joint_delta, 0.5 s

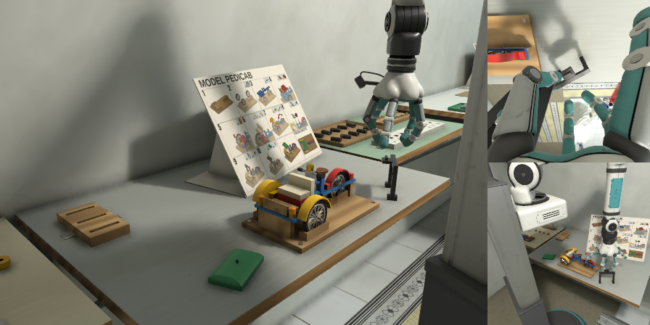R joints 29 58 124 0 -2 96, 358 -165 137, -1 0 -100, -56 -83 0, 48, tips 0 -32 147, 113 -36 129, 19 26 147, -19 25 146, -112 -37 129. Torso joints 976. Base. Camera -358 525 388, 87 -38 -31, -41 -91 0

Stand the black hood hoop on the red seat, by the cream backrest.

R502528481496491541499t500500500i500500500m500500501r500500500l500500500 B500500500
